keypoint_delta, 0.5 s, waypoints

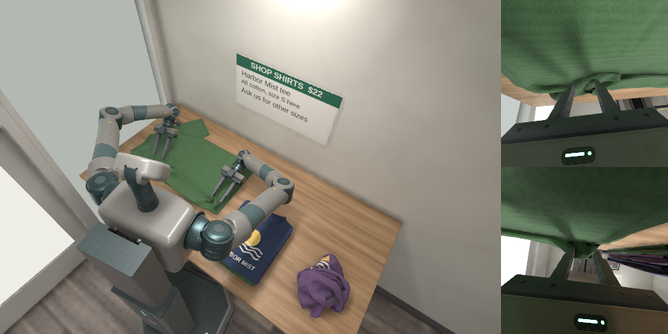R -122 1278 819, -53 36 -77, 82 0 -57, 48. L -470 1270 1098, -30 72 -63, 90 0 -43, 50. Base. Camera 1319, 3 78 63, 100 -4 0

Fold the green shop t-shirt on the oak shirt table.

R525417536537587544529587549 L515434511522545560532545556 B500500500
